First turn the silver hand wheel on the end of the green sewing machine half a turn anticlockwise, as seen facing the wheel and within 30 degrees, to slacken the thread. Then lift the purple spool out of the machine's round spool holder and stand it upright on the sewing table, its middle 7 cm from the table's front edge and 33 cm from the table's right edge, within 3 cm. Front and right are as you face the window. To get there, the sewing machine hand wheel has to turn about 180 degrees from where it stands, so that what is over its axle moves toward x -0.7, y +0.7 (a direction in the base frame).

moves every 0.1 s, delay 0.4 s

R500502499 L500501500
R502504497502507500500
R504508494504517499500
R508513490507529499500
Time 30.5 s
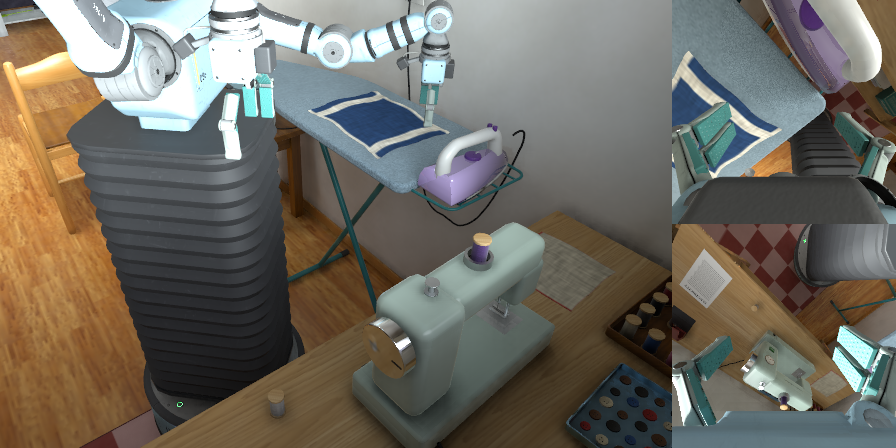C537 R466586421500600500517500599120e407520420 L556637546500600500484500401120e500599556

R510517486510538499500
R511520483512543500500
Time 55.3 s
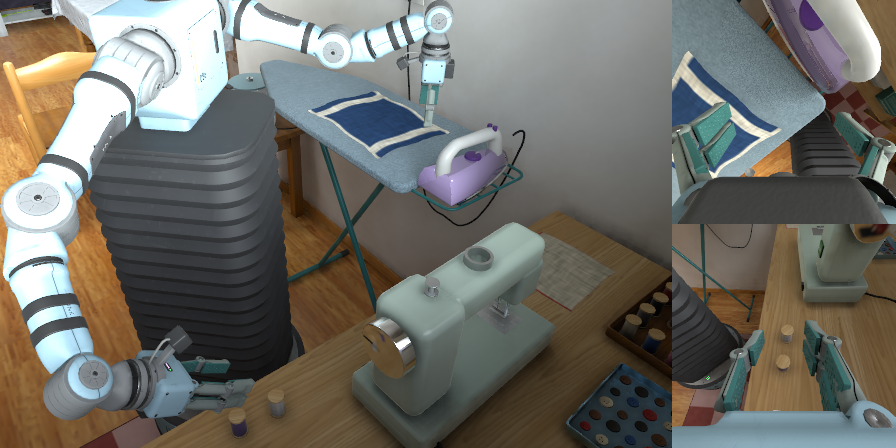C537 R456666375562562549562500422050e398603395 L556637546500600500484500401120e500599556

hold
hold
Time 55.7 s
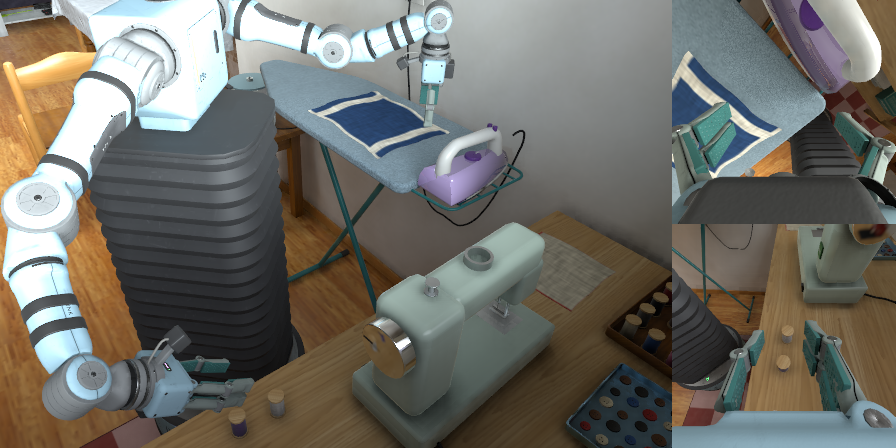C537 R456665375562561549562500422050e398603395 L556637546500600500484500401120e500600556

hold
hold
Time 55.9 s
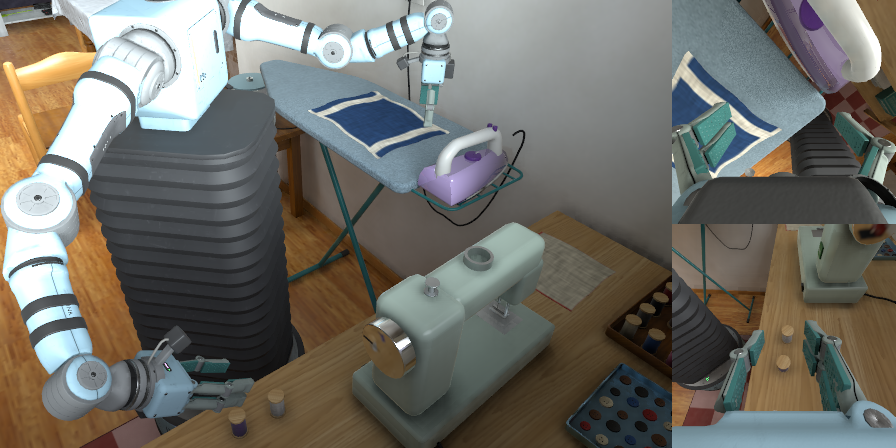C537 R456665375562561549562500422050e398603395 L556637546500600500484500401120e500600556

hold
hold
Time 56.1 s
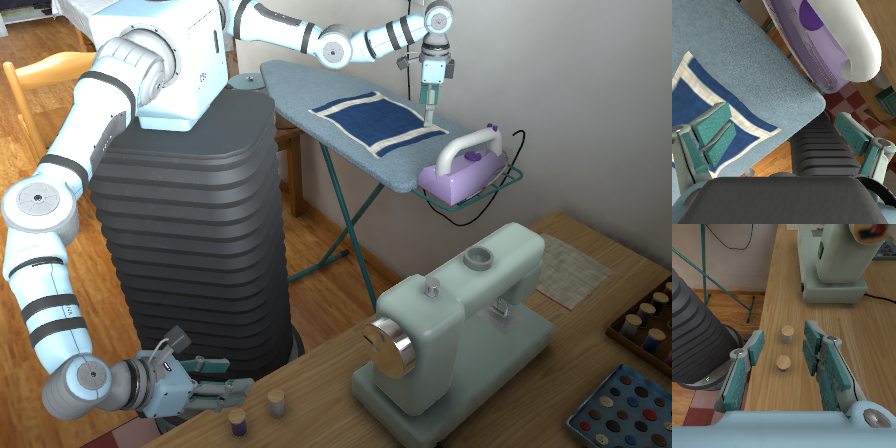C537 R456665375562561549562500422050e398603395 L556637546500600500484500401120e500600556

hold
hold
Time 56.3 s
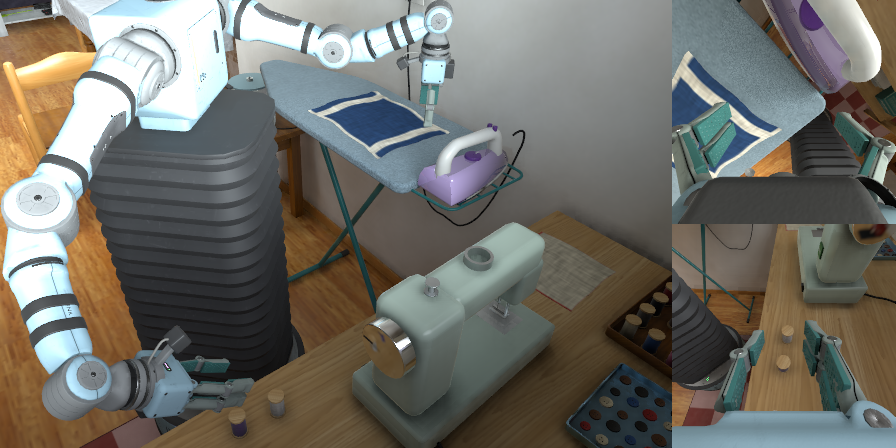C537 R456665375562561549562500422050e398603395 L556637546500600500484500401120e500600556

done
